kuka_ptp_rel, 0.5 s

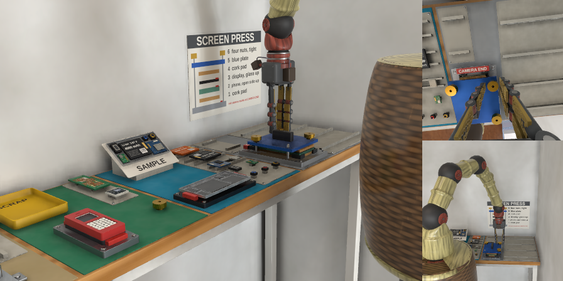R joints 29 38 37 75 -1 31 159, 566 -302 66, -1 -1 -100, -13 -99 1, 36. Torso joints 418. Base. Camera -94 852 366, 60 -76 -25, -79 -61 -2

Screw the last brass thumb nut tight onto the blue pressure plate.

PTP_REL {A1 -1.40, A2 -7.43, A3 -0.66, A4 4.82, A5 0.15, A6 3.10, A7 -6.74}
GRIP(43.6)
